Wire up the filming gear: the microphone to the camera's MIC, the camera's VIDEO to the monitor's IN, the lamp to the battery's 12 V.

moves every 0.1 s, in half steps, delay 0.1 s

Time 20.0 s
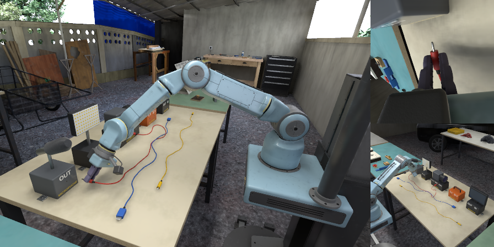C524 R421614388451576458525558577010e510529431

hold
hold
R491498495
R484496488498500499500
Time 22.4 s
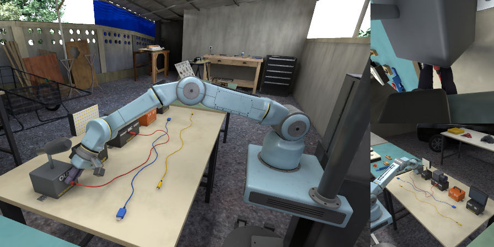C524 R408612384451576458525559577010e506541422

R500500500
R500498500
R502496501
R510486503
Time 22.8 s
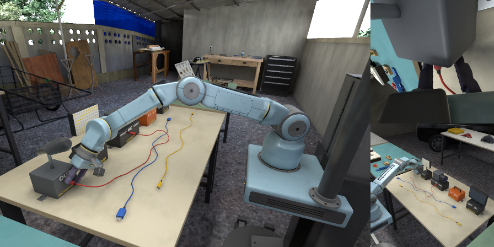C524 R408611384451576458525559577033e506540422

R519476507500498500500
R524474507503490499500
R525484501507478497500
R530492493511470497500
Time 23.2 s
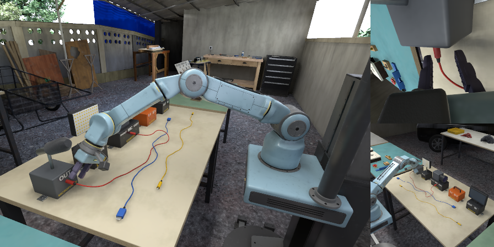C524 R413607385455578456519556580033e508534425

R537494490513466498500
R539494486513464498500
R537496485513464498500
R538500483512464500500
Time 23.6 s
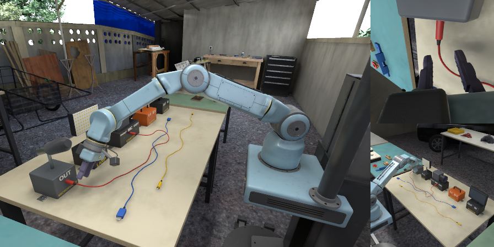C524 R421606382468583454498548588033e509531426

R538500483512464500500
R535500484513466501500
R535500481512466503500
R538502481511464505500
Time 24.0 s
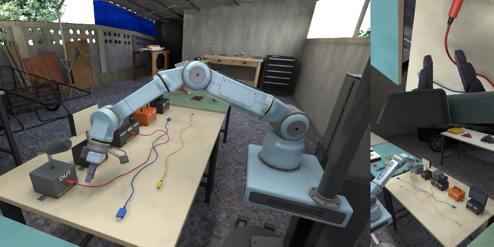C524 R429606378479587455473540588033e510528425

R535504484511464505500
R534502483511464505500
R535502481510464506500
R535502481510464506500
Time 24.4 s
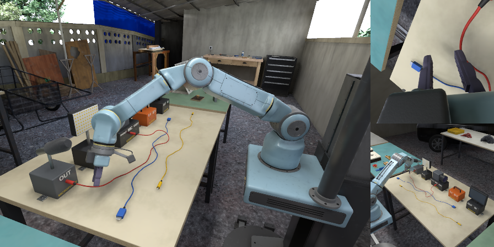C524 R437606374487590457448531580033e511526424

R534502483512466507500
R535502481511464509500
R533502480508464510500
R532502482506464509500
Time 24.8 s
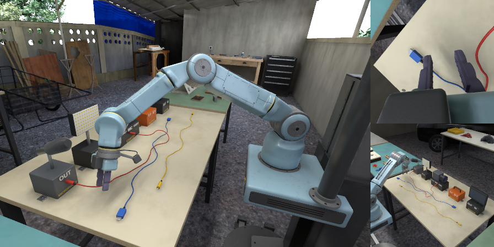C524 R444607370492592462427521565033e513523422

R535504481506466509500
R535506481508466510500
R533504480507464511500
R532506482504464512500
